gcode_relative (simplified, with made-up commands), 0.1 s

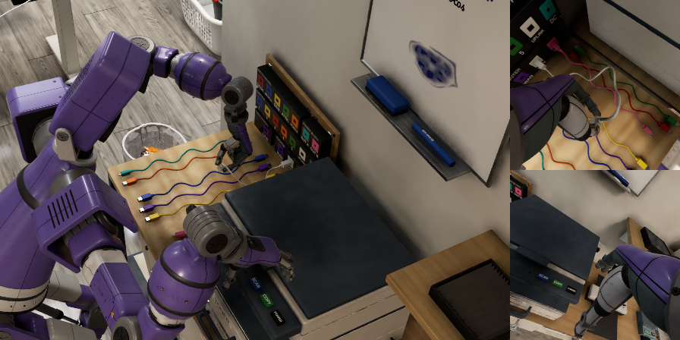R 341 -481 459, 0 0 -100, 100 0 0, 96, tips 15 -12 123, 21 106 124, 4 106 125, -13 107 122. L 500 102 162, -66 -2 -75, -72 29 63, 1, tips 7 -35 123, 19 -57 125, 7 -45 63, -10 -43 55. Base. Camera -61 -1308 1675, 30 64 -71, 92 -38 4

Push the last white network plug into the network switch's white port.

T2 G91 G1 X8.7 Y-2.0 Z2.3 A-2.2 B-3.8 C-4.8 S0.0
T2 M100 (thumb) 0.2 -2.4 -1.6
T2 M100 (index) 0.3 2.5 -2.0
